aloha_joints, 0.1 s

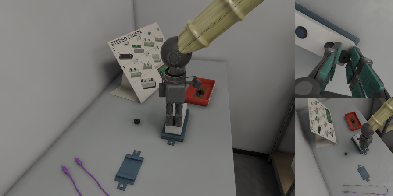R joints 142 -9 9 95 3 -46 169, 779 -61 80, 0 0 -100, -37 93 0, 21. Torso joints 487. Camera 609 433 498, 40 -74 -54, -89 -45 -5
[2.482, -0.165, 0.149, 1.659, 0.051, -0.803, 2.943, 0.18, 0.487]

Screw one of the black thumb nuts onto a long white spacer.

[2.477, -0.145, 0.170, 1.661, 0.013, -0.800, 2.859, 0.31, 0.487]
